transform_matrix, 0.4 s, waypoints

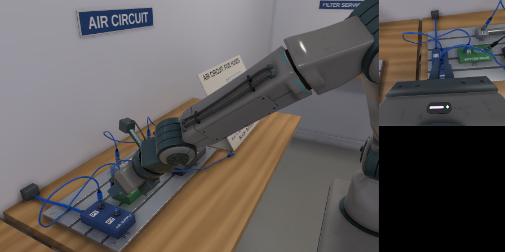R 591 321 118, 71 1 -71, 1 -100 0, 11. Base. Camera 185 715 516, 44 -80 -41, -87 -49 0
matrix: 0.709 0.009 0.705 0.591 0.003 -1.000 0.010 0.321 0.705 -0.005 -0.709 0.118; gripper: 0.011
base: 0.000 0.000 0.000

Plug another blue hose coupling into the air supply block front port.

matrix: 0.710 0.009 0.705 0.589 0.003 -1.000 0.009 0.320 0.705 -0.004 -0.710 0.092; gripper: 0.000
